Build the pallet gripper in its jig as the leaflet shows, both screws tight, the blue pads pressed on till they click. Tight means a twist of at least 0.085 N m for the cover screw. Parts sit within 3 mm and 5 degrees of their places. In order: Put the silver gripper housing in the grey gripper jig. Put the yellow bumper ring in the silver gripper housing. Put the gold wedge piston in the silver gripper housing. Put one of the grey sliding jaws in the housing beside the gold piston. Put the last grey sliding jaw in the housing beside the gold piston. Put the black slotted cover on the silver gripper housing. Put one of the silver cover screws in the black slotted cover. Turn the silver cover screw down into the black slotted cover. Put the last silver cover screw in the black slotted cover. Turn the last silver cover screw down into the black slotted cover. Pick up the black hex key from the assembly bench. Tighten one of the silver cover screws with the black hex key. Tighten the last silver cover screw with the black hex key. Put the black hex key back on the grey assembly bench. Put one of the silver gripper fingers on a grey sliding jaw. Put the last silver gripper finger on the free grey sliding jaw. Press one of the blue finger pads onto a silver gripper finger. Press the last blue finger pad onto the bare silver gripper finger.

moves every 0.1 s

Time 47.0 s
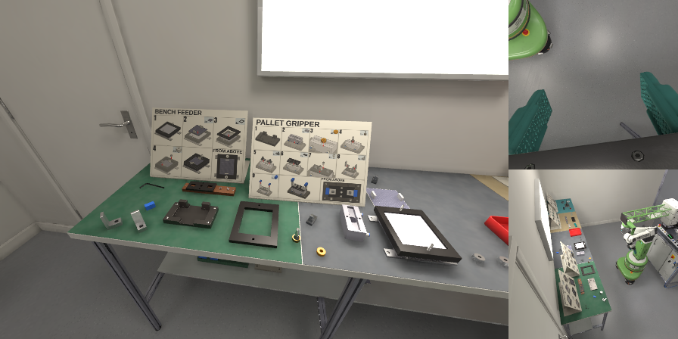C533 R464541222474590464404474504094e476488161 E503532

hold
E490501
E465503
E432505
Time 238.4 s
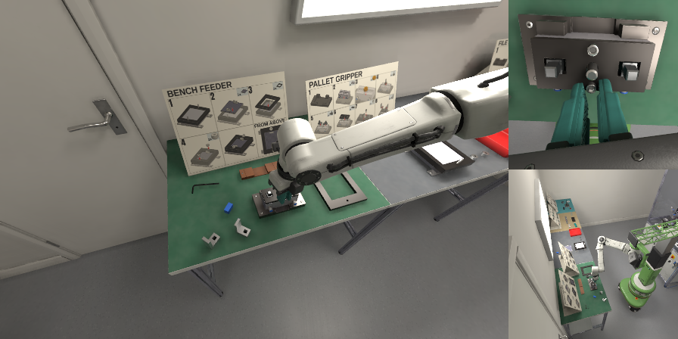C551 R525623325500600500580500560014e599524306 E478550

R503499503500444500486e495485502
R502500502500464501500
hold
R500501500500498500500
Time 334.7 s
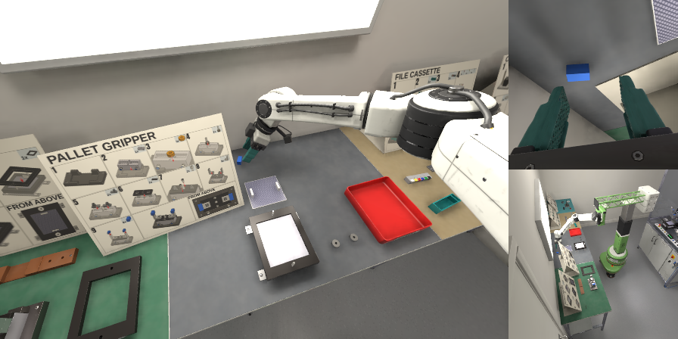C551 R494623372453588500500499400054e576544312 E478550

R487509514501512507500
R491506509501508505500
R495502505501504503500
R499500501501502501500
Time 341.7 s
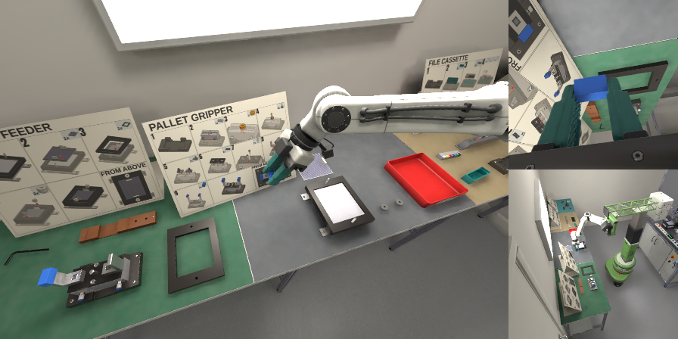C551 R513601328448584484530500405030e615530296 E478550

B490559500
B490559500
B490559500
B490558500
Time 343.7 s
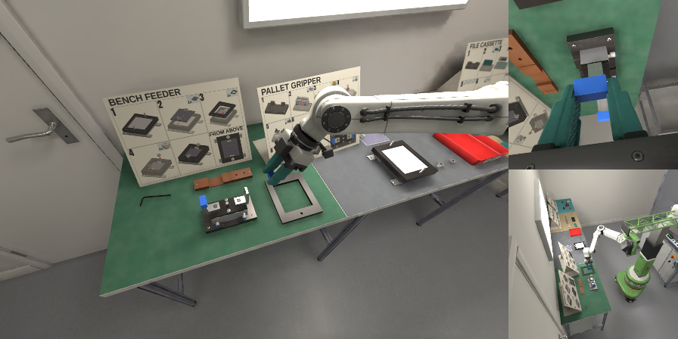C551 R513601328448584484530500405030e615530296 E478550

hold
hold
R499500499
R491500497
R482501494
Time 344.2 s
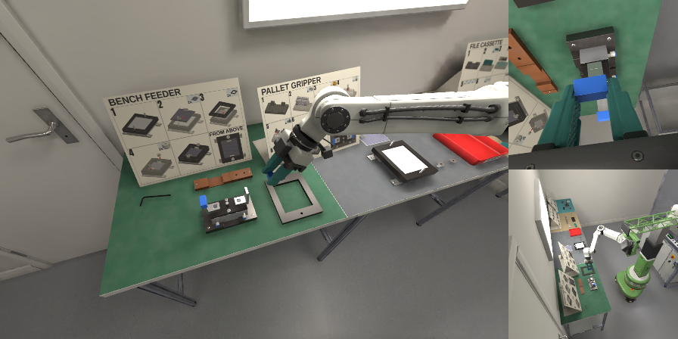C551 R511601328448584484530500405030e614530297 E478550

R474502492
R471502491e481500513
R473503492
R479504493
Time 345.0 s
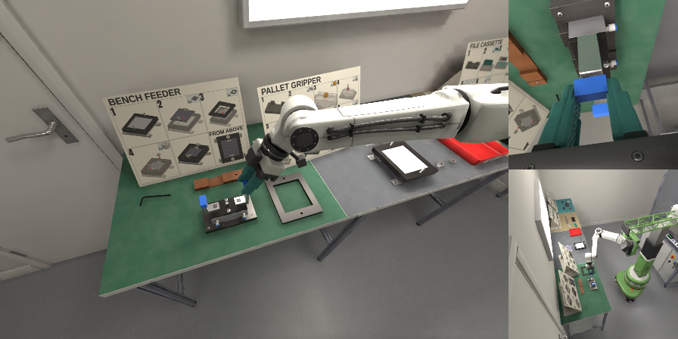C551 R495604323448584484530500405030e604532304 E478550

hold
hold
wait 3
R499500500
hold
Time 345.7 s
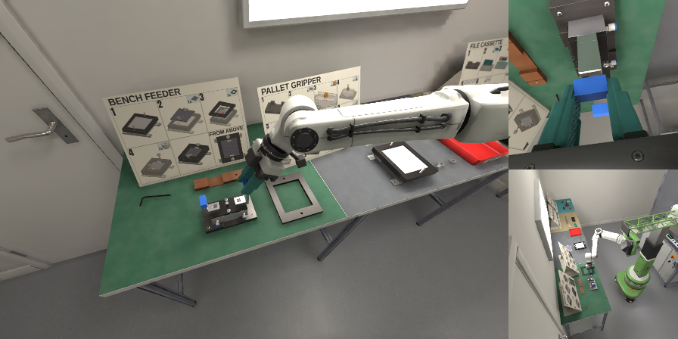C551 R495604323448584484530500405030e604532304 E478550

hold
hold
R500503499
R499506498
R499507499
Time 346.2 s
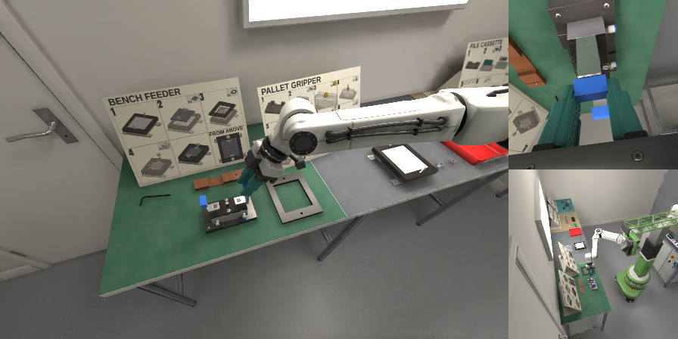C551 R495606322448584484530500405030e603533304 E478550

R499507500
R499507500
R499508499
R500508499e497503501
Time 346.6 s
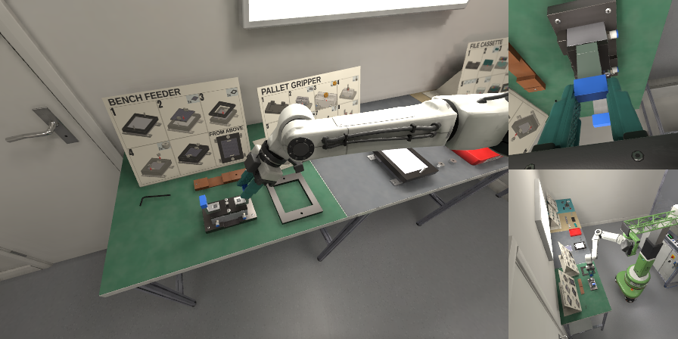C551 R494609322448584484530500405030e603536304 E478550

R500508500e497503501
R500505500e499503500
Re499503500
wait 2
R500502499
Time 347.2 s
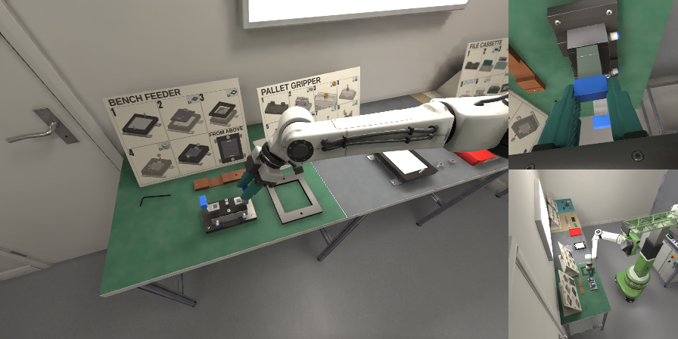C551 R494610323448584484530500405030e603537304 E478550

R500499499
R500496500
R500494500
hold
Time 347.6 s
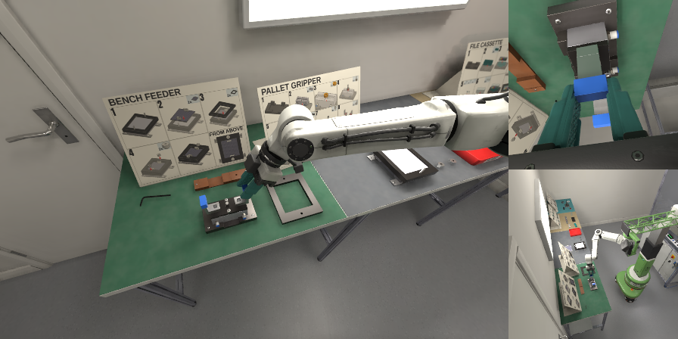C551 R494609322448584484530500405030e603535304 E478550

hold
hold
R500501500
R500503500
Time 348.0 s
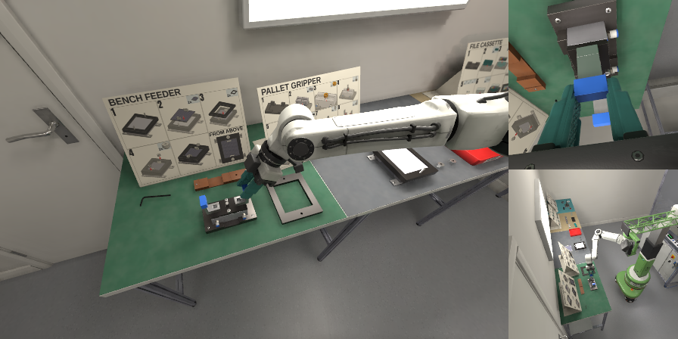C551 R494609322448584484530500405030e603536304 E478550

R500503500
R500502500
hold
R501500499500500500514
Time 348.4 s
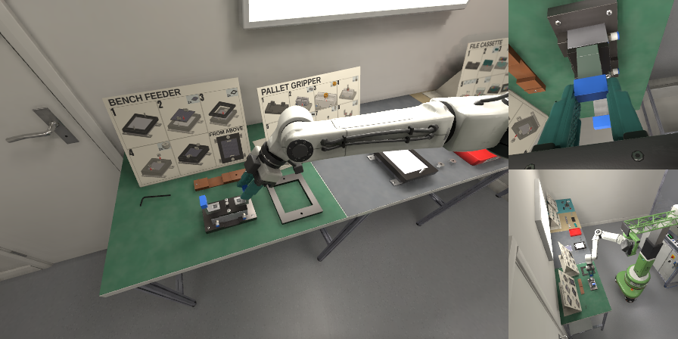C551 R494610322448584484530500405030e602536304 E478550

R501500499500500500512
R500500500
hold
hold
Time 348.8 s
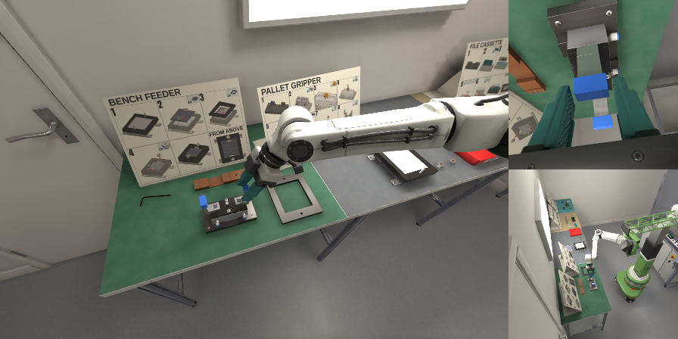C551 R494610322448584484530500405042e603536304 E478550

hold
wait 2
R506487501e506490498
R513474503500500500540e511480496
R522467501501500497540e516471493
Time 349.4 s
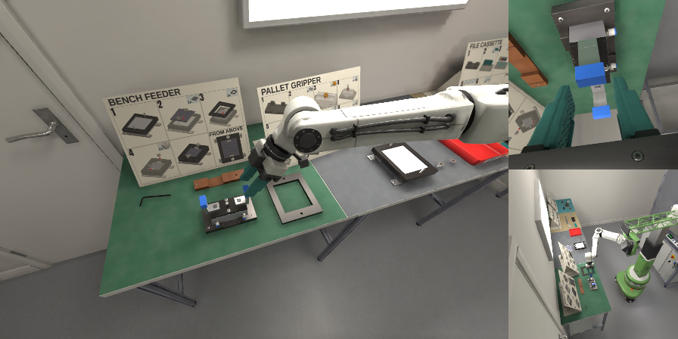C551 R498603323449584484530500405042e605532303 E478550

R529467497501500494540e517467491
R535467493502500490540
R538469490503500488540
R536473490503500488538
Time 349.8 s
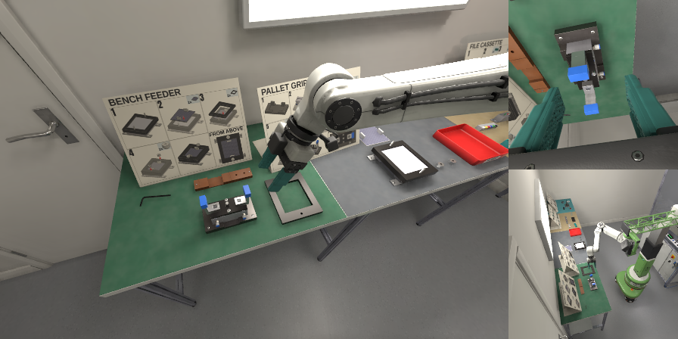C551 R513590320461591488530500404069e613517298 E478550

R531478492503500490500
R522484494502499493500e507474489
R515489495501499495500
R507494497
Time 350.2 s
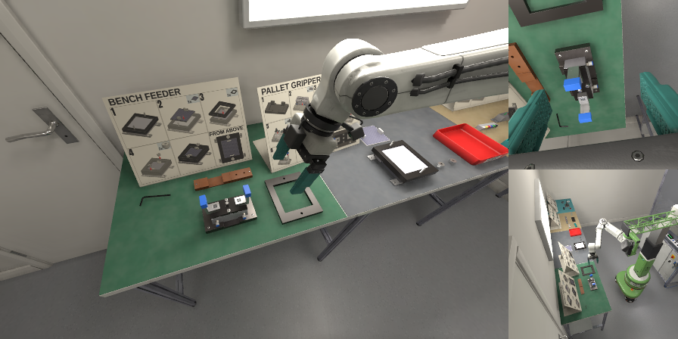C551 R521583318470595491530500405094e616505293 E478550

R502498500500500499500
hold
R500500500
hold
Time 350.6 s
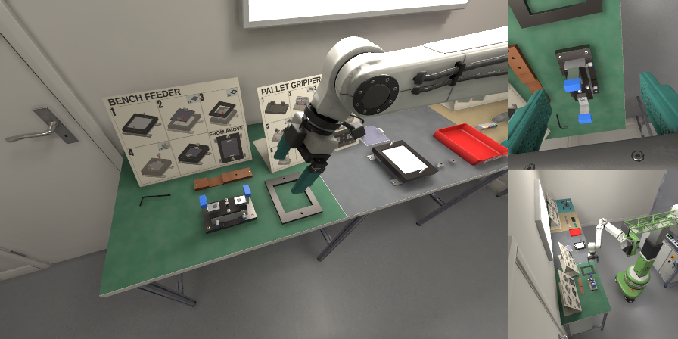C551 R522583318471595491530500405094e616505293 E478550

hold
hold
hold
hold
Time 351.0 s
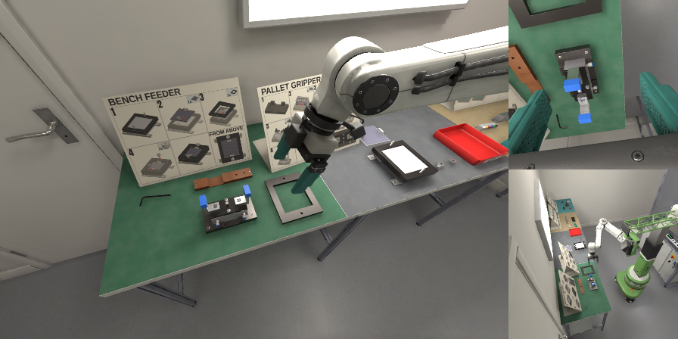C551 R522583318471595491530500405094e616505293 E478550

hold
hold
hold
hold
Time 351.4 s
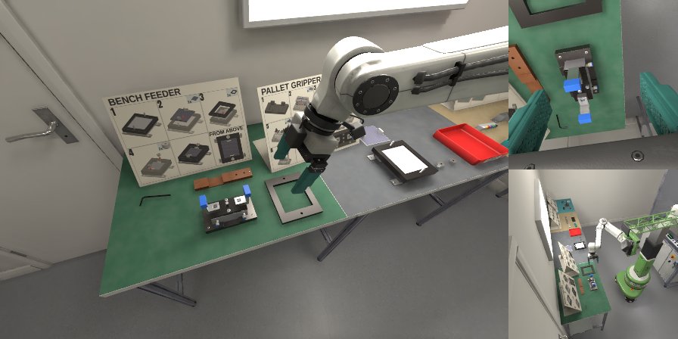C551 R522583318471595491530500405094e616505293 E478550

done
